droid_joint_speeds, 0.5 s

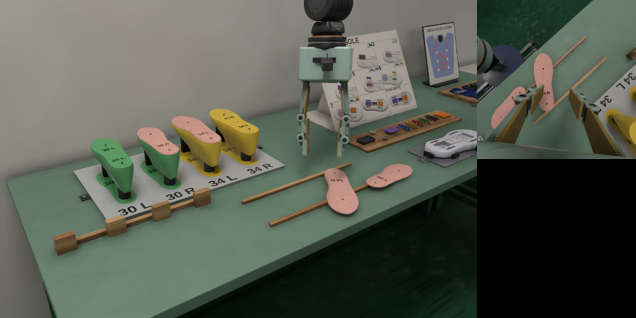R joints 71 33 109 14 48 -120, 308 -611 107, 12 19 -97, 64 -77 -7, 70. Torso joints 27. Camera 1027 97 570, -49 -75 -45, -83 55 0

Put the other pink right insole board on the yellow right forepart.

[0.11, 0.08, 0.15, 0.18, -0.05, -0.83, 0.60, 0.000]
